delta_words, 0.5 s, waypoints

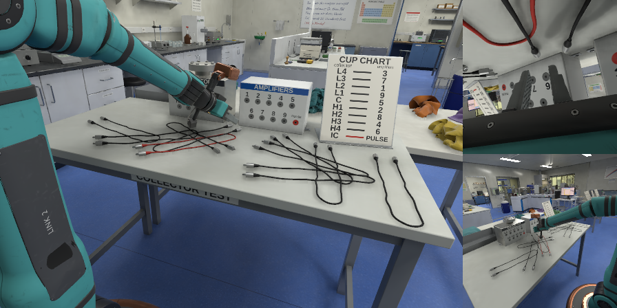R 10 310 939, 60 59 54, -66 0 75, 27. Camera 364, 1 43 90, 100 -3 0

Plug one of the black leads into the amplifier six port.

R right 19 down 36 away 14 tipaway 0
